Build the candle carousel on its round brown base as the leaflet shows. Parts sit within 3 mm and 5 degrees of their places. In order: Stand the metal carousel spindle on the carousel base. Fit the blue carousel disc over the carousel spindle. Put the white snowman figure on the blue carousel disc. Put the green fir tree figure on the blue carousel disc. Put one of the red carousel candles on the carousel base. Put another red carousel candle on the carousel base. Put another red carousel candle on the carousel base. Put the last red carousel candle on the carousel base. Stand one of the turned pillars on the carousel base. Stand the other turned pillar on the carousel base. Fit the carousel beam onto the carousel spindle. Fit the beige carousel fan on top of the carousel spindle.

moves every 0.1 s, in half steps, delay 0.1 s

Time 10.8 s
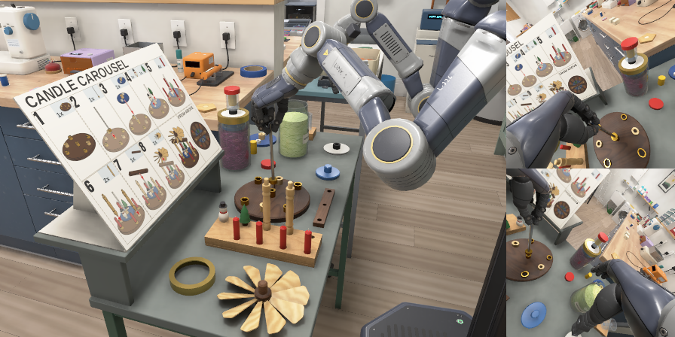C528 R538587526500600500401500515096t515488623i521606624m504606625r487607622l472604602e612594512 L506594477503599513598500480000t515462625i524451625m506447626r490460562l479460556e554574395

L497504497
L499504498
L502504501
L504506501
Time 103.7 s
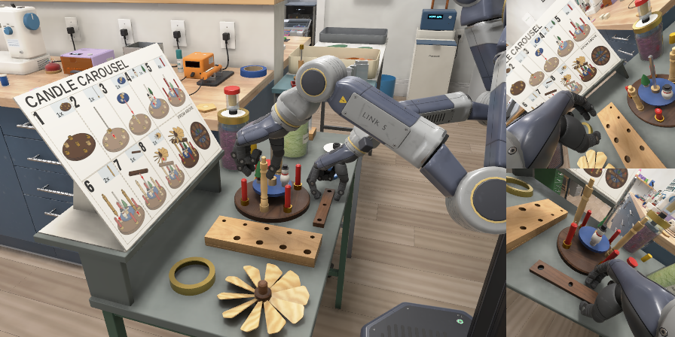C528 R543643478496599487406500533031t515523624i524569625m507568625r490540566l478539559e648591490 L499599432497600503590504456028t515475624i524431625m506431625r490460566l479461559e579583376

R502500501t500504500i500495500m500495500
Rt500504500i500495500m500495500
Rt500504500i500495500m500495500
Rt500499500i500497500m499500500
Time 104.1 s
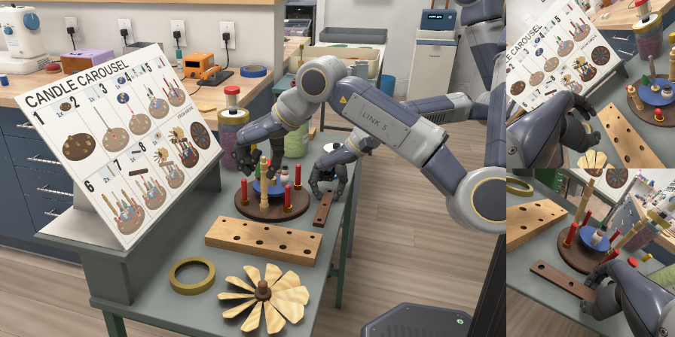C528 R543643478496599487406500533024t515525625i524564626m507564626r490540566l478539559e648591490 L499599432497600503590504456028t515475624i524431625m506431625r490460566l479461559e579583376

Rt500508498i499497499m499497498r500500499
Rt501516496i499494498m499494497r500500497l501500498
Rt502522494i498492497m500491496
Rt502520494i499491497r500500497l501501497
Rt502520494i499490497m500490496r500500497
R502488501l501500498
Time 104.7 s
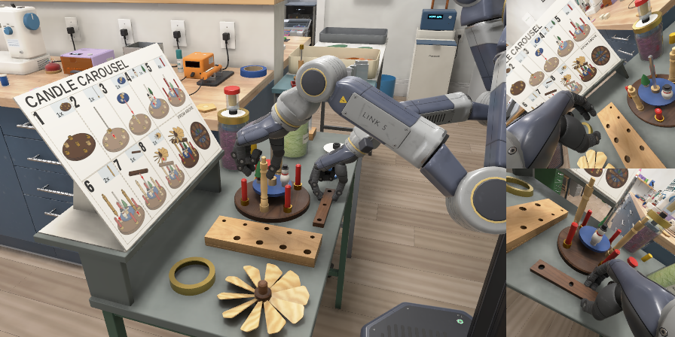C528 R543643478496599487406500533021t515528624i524563625m506563625r490540563l479540557e648591490 L499599432497600503590504456028t515475624i524431625m506431625r490460566l479461559e579583376

R502468501r500500497l500500498
R499444502
R493424504i498490497r500501497l500500498
R481416509e467502484
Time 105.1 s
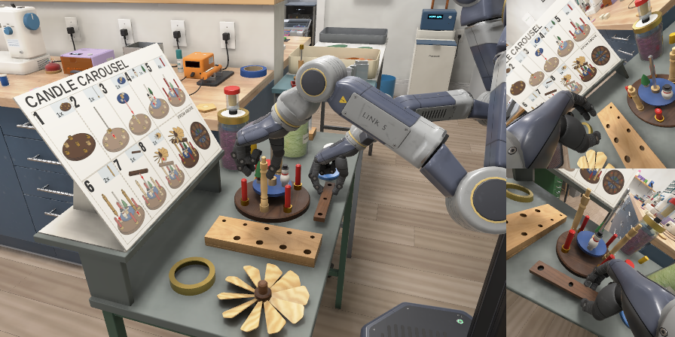C528 R542634478496599487406500533021t515527624i524563625m506563625r490540560l479540554e646591490 L499599432497600503590504456028t515475624i524431625m506431625r490460566l479461559e579583376

R467416513r500501498l500501498e452496465
R456418516e439486446
R449422518
R444422519r500501499l500501499
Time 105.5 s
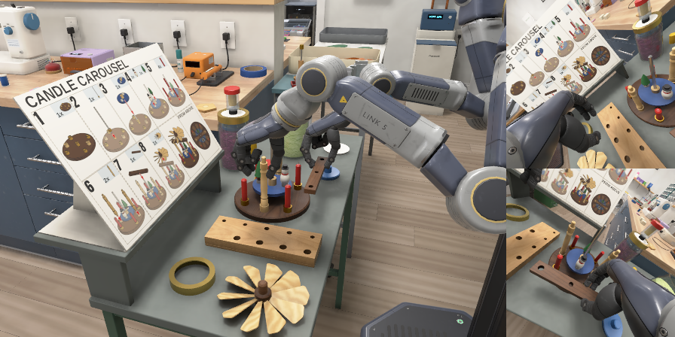C528 R534616481496599487406501533021t515527624i524563625m506563625r490541557l478541552e634588478 L499599432497600503590504456028t515475624i524431625m506431625r490460566l479461559e579583376

R444422521
R444424521
R444424521499498502500m499490497r499501499e415438443
R446430521e420436453
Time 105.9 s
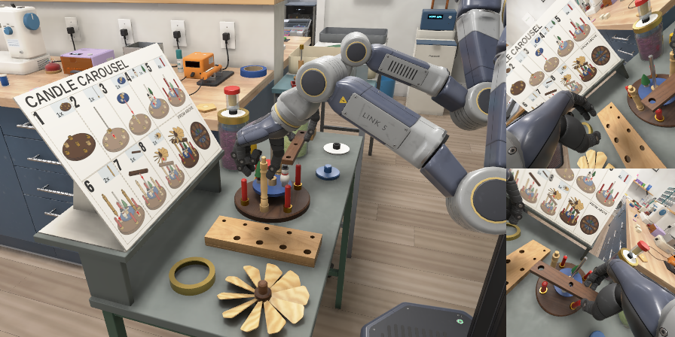C528 R521599485496599487405501533021t515527624i524563625m506563625r490542557l478542551e615577465 L499599432497600503590504456028t515475624i524431625m506431625r490460566l479461559e579583376

R449438518e429436464
R459458517e448428459
R479494508
R498522501 L504498501
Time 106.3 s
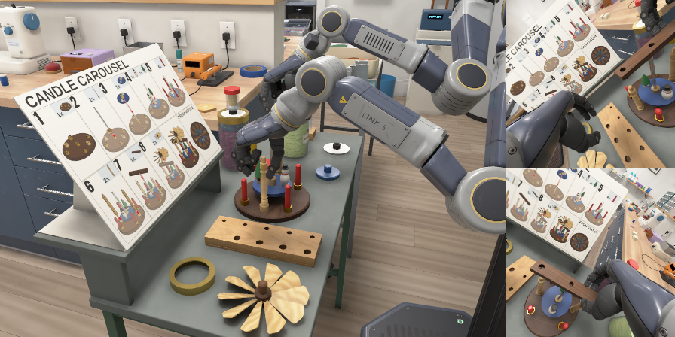C528 R510588488496599486405501532021t515527624i524563625m506563625r489543556l478542551e603564457 L499599432497600503590504456028t515475624i524431625m506431625r490460566l479461559e579583376

R506520502
R504504501
hold
hold
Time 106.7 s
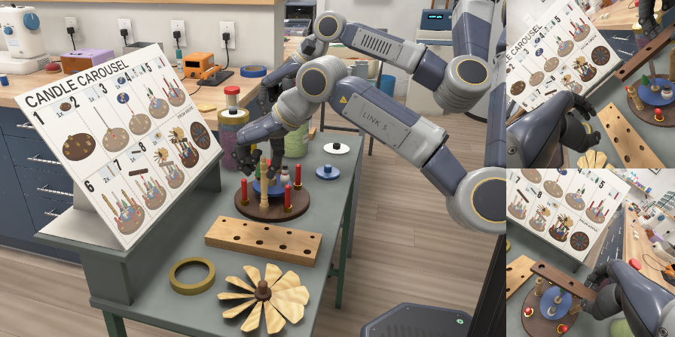C528 R510591488496599487405500532021t515527624i524563625m506563625r489543556l478542551e604566458 L499599432497600503590504456028t515475624i524431625m506431625r490460566l479461559e579583376

hold
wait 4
R503504503
R503508503501498502500
R504510501
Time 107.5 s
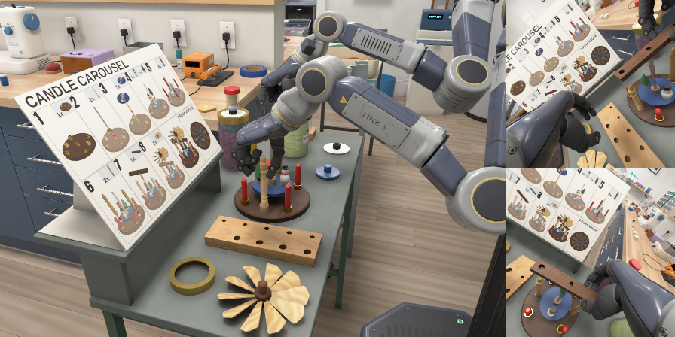C528 R510592489496599487405500532021t515527624i524563625m506563625r489543556l478542551e605566458 L499599432497600503590504456028t515475624i524431625m506431625r490460566l479461559e579583376

R503512503
R501522502
R502532501
R502534501
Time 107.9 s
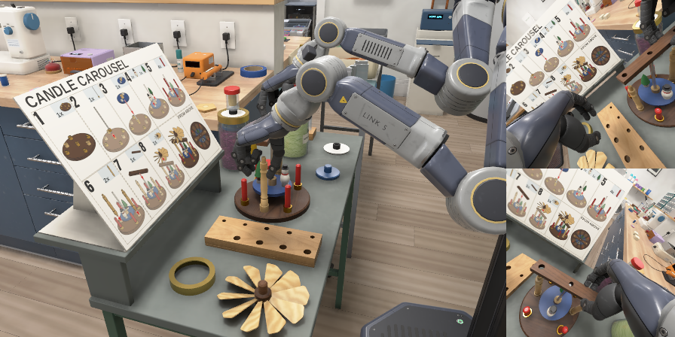C528 R510596489495599487405499531021t515527624i524563625m506563625r489543556l478542551e607569459 L499599432497600503590504456028t515475624i524431625m506431625r490460566l479461559e579583376

R504530501
R504522501
R502514501
R502508501
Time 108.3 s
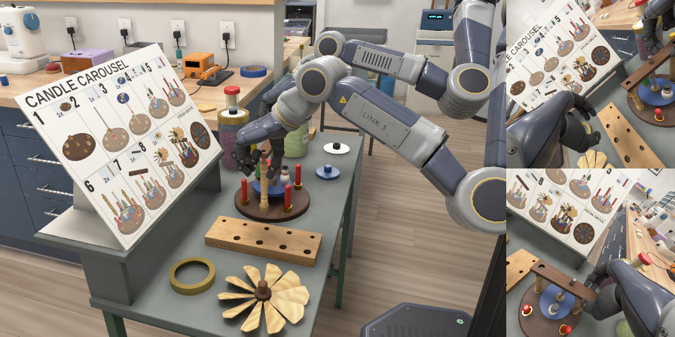C528 R510602489495599487405499531021t515527624i524563625m506563625r489543556l478542551e608571461 L499599432497600503590504456028t515475624i524431625m506431625r490460566l479461559e579583376

R503506503
R503504503
Rt501520494m500490496
hold
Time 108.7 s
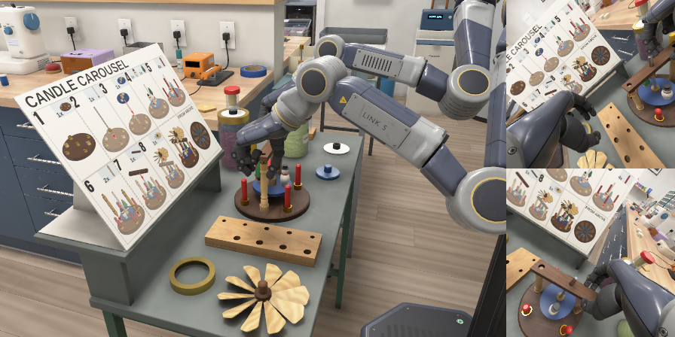C528 R510604489495599487405499531021t515527624i524563625m506563625r489543556l478542551e609571461 L499599432497600503590504456028t515475624i524431625m506431625r490460566l479461559e579583376

R502498501
R502500501
R502504501
R504510501
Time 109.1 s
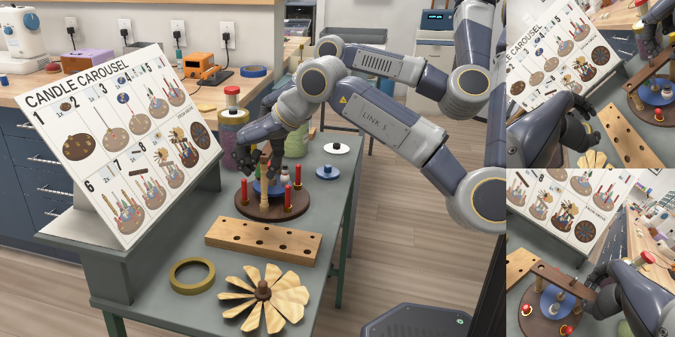C528 R510604489495599487405499531021t515527624i524563625m506563625r489543556l478542551e609571461 L499599432497600503590504456028t515475624i524431625m506431625r490460566l479461559e579583376

R504510501
R501508502
hold
hold
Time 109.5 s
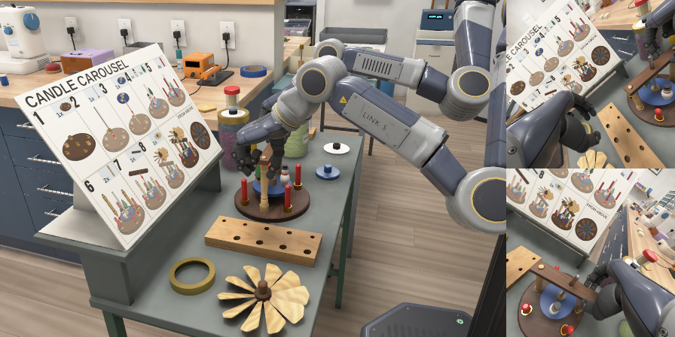C528 R510606489495599487405499531021t515527624i524563625m506563625r489543556l478542551e609572461 L499599432497600503590504456028t515475624i524431625m506431625r490460566l479461559e579583376

hold
Rt500510498i499495499m500495498 L502516471500506500500t500506500i500495500m501494500
R504498501t500500501i500499500m500499500 L501534440498510499500
Rt500498500i500502500m500501500 L503546421499514498500e544504480
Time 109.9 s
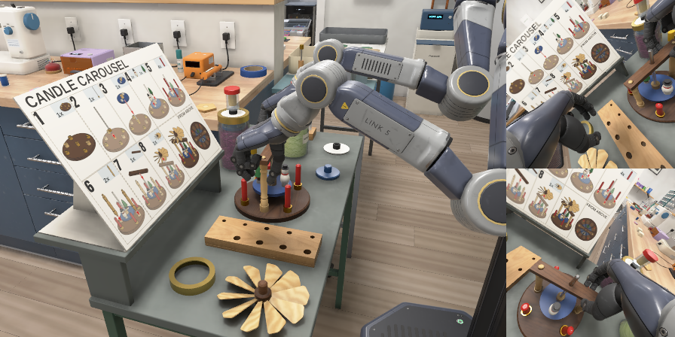C528 R510606489495599487405499531022t515526625i524563626m506563626r489543556l478542551e609572461 L499602426497600502588504453036t515479624i524427625m506427625r490460566l479461559e584584375

R502496501t500498500i500503500m500503500 L502552411499516498500e542500479
R502474501t500497499i500504500m500504500 L501554406498516499500e537500482
R505450504t500494500i500508500m500509500r500499502l500500501 L502554409498514499500e528498483
R520442510t500496500r501497503l500500503 L502556409498514499500e520494483
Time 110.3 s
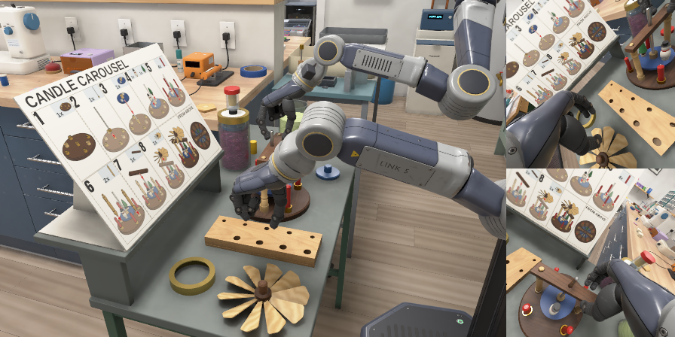C528 R511601489495599487405499531031t515522624i524568626m506568626r489542556l478542551e608570460 L499615405499600502582502443040t514480624i524426625m507425625r490460566l479461559e592584371

R538450518t500498500m500505500r500498506l500499504 L503558415498514499500
R562472529500498500500r500499504l501498506 L502556444498514499500
R580496541r500500503 L503550476498512499500
R589510546r500500502e552536520 L502528494
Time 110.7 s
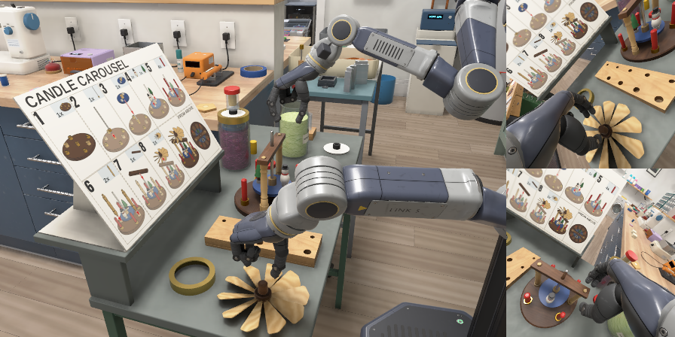C528 R520594493495599487405499531038t515520624i524573626m506573626r490540562l478540557e611570459 L499626393500600501576501435040t514480624i524426625m507425625r490460566l479461559e594583369

R589514546r500500502e558538524 L501508502498502499500
R587514543r500500502l500500501e560534524
R586514541r500500502
R573512535r500500502
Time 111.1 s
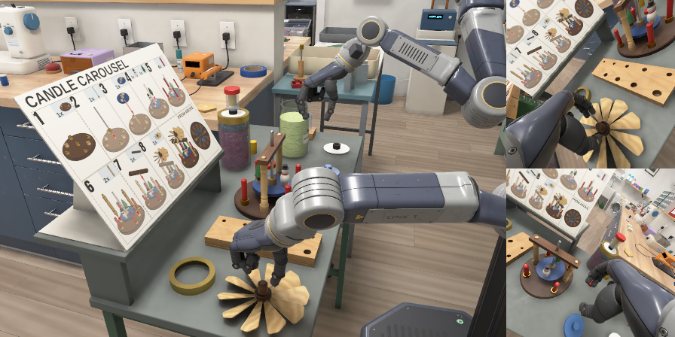C528 R542597504494599487405498530038t515520624i524573626m506573626r490540564l478540559e628580465 L499629392500600500575500434040t514480624i524426625m507425625r490460566l479461559e593583370

R555508527
R530504517 L502498501
R510502507
hold
